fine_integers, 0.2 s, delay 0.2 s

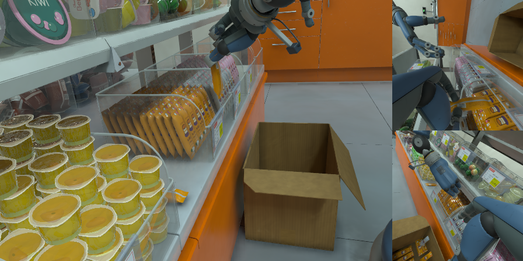R 547 -416 295, 1 0 -100, 82 58 1, 154, tips 26 -17 196, 37 167 198, 7 168 200, -22 168 194. L 739 -157 234, 80 -10 -59, 5 99 -10, 5, tips 29 -51 176, 32 -95 179, 11 -69 118, -18 -65 105. Camera 500 713 395, 31 -87 -38, -95 -29 -9
54724,-41608,29485,14462,27843,73,15360,2637,-1741,19634,3706,16711,19848,702,16789,19958,-2201,16847,19370,73881,-15674,23405,-34,22075,-1347,536,2924,-5110,17628,3217,-9527,17901,1100,-6945,11810,-1847,-6479,10519

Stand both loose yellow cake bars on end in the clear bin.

54692,-41606,29466,14462,27857,55,15360,2630,-1731,19637,3712,16702,19851,695,16783,19960,-2208,16840,19372,76519,-16473,18939,-385,21789,-1790,301,2947,-5332,17497,3233,-9360,17836,1095,-6958,11836,-1846,-6477,10442
